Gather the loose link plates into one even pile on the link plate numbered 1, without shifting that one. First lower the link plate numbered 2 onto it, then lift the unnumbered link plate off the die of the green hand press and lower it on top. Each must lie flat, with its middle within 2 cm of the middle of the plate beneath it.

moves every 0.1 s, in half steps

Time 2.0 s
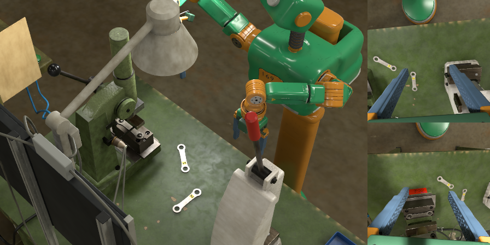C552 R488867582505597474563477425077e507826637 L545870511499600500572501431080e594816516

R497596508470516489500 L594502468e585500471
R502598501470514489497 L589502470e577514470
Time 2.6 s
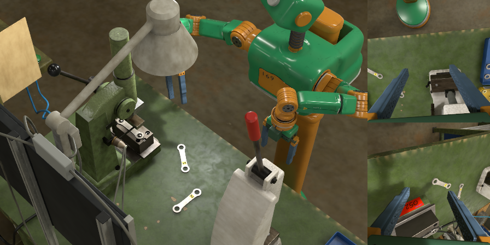C552 R491898576510584446551449431071e507874646 L563870505500600501572501431080e614818509

R547560430495494502500
R548542420502492505500e470488470
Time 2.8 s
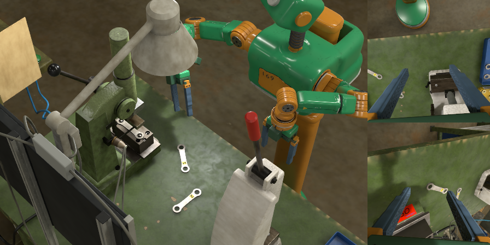C552 R496904568511583445554449433071e507876645 L563870505500600500572500431080e614818509

R541526421508490507500e458500438
R534514423509490510500e462524410
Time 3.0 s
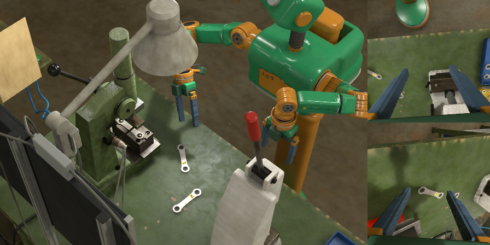C552 R500906559510585449558453433071e503876638 L563870505500600500572500431080e614818509

R532508418510490514500e470532387
R528504410511492517497
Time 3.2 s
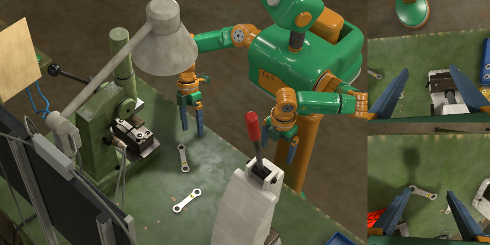C552 R503907550507588452563459434071e499879626 L563870505500600500572500431080e614818509

R523500402512494521500
R517500400513496524500
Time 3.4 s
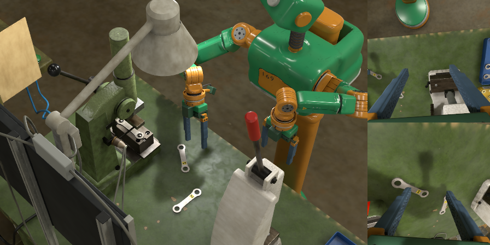C552 R506907539501590457567467434068e498881611 L563870505500600500572500431080e614818509

R509502399511498527500
R501502398511502529500
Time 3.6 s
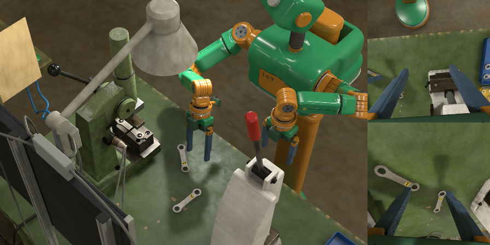C552 R507908527493592461570477433068e500879597 L563870504500600500572500431080e614818509

R492504397508504531497
R486506397506508532500
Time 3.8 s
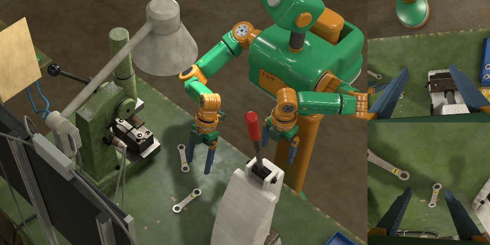C552 R506908516482592465571487431065e504875585 L563870504500600500572500431080e614818509

R481506410504510531500
R478506431501508526500
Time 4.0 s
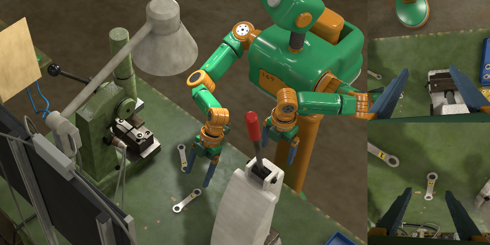C552 R505909506471590468570496428065e510871575 L563870504500600500572500431080e614818509

R481504459500506517500
R488502487499504508500
